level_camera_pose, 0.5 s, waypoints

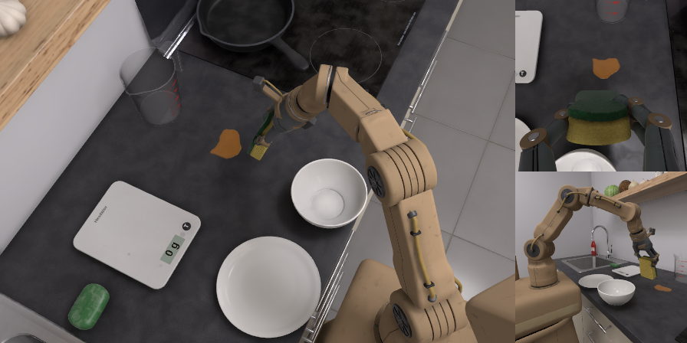R -29 916 590, -48 85 21, 41 0 91, 41, tips 0 -32 122, 10 22 124, -10 25 124. Camera 1067, -5 88 47, 100 5 0
R493729397452585521541500591041t500500500i500500500m500500500

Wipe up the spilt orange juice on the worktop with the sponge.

R473742414434570528539500592025t500505500i500496499m500494498
